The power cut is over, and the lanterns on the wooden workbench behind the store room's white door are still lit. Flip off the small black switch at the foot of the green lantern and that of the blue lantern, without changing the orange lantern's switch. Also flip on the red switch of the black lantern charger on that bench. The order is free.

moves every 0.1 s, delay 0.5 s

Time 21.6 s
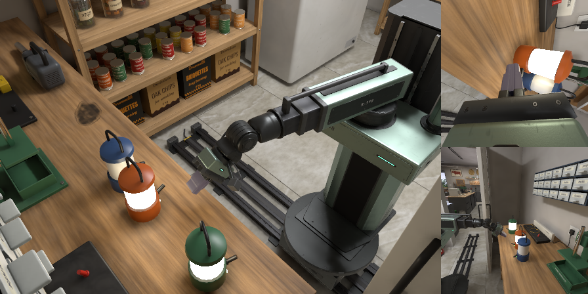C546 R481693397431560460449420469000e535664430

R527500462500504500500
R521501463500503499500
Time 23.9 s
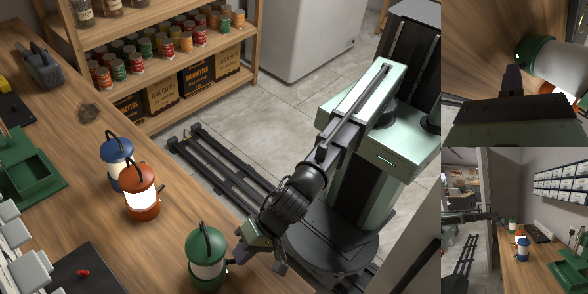C546 R509702354443579476427438470000e551664385

R512485506496500512540
R517488514497496510540
R521492524499492506540
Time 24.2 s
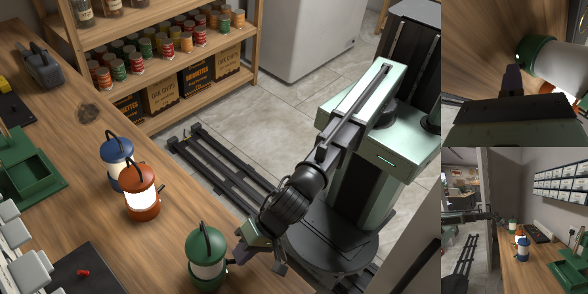C546 R509702354443579477427438470000e551664385

R522498530501490502540
R520502530502489499540
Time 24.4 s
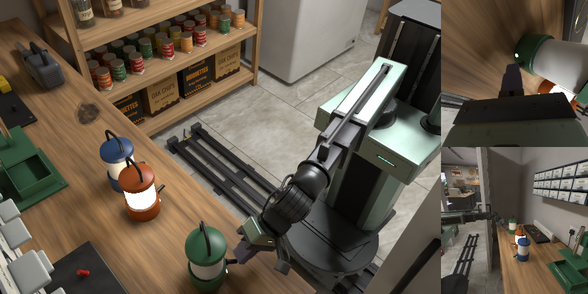C546 R510701354440576475430435472000e554664387

R515503524502491499540
R510502517502494499530
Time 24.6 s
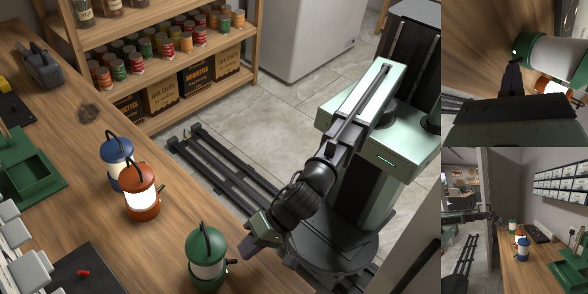C546 R512698355435571473434429473000e559664390

R505502508501497499500
hold
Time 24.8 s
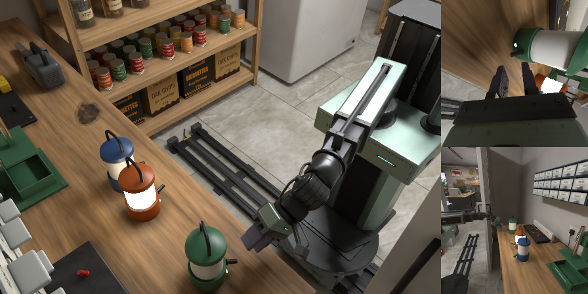C546 R516696359431566469440425472028e565664397

hold
R500500500
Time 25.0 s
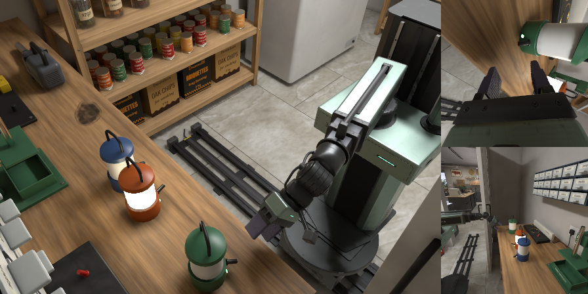C546 R522696368435566463444425465064e568664406

hold
hold
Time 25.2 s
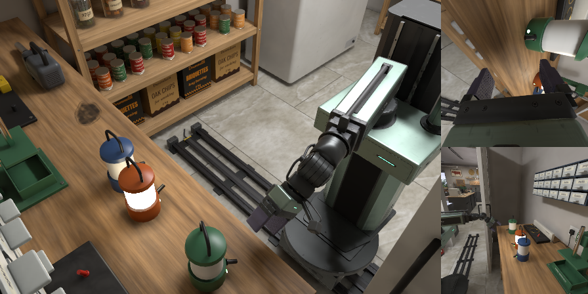C546 R524696372437567461446426461092e570664411

hold
hold
